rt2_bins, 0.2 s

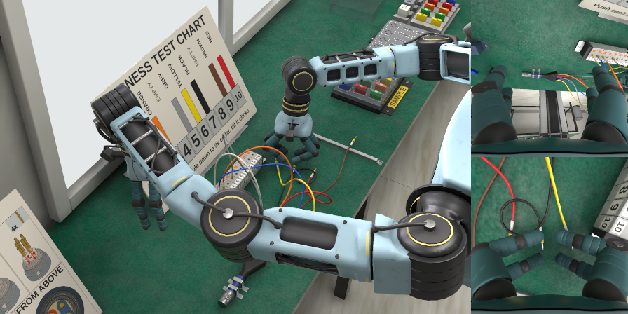R 473 -168 16, -9 22 -97, 94 35 -1, 12, tips 19 -14 109, 19 14 109, -19 15 110, -19 -16 110. L 560 182 173, -31 -14 -94, 21 -97 8, 112, tips 19 66 131, 19 -66 131, -19 -66 131, -19 66 131. Base. Camera 16 854 1121, 36 -61 -70, -85 -52 1

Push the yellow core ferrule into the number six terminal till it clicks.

0 122 133 124 108 120 114 229 128 128 128 128 128 128 128 128 128 128 128 128 128 128 128 128 128 128 0 128 128 128 128 128 128 128 128 128 128 128 128 128 128 128
